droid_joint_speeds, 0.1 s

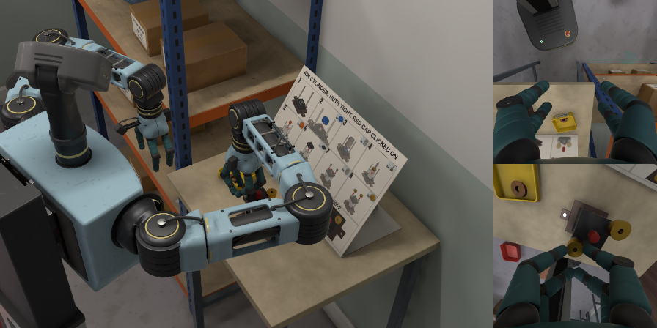R joints 89 34 -88 107 94 -93 157, 416 -87 131, -9 -1 -100, 10 -100 0, 20, tips 18 -17 131, 19 18 132, -19 5 127, -19 -7 127. L joints 89 51 -82 134 95 -96 -22, 330 134 159, 0 0 -100, 26 96 0, 72, tips 19 44 131, 19 -44 131, -19 -44 131, -19 44 131. Torso joints 659. Base. Camera -340 -859 1255, 51 51 -69, 71 -70 1

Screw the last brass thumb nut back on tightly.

[0.09, -0.01, 0.15, -0.06, 0.07, -0.20, -1.23, 0.78, 0.001, -0.023, 0.002, 0.000, 0.027, 0.004, 0.000, 0.023, 0.003, 0.000, -0.023, 0.002, 0.00, -0.01, 0.00, -0.02, 0.00, 0.00, -0.01, 0.36, 0.000, 0.000, 0.000, 0.000, 0.000, 0.000, 0.000, 0.000, 0.000, 0.000, 0.000, 0.000, 0.000, 0.000, 0.000, 0.00]
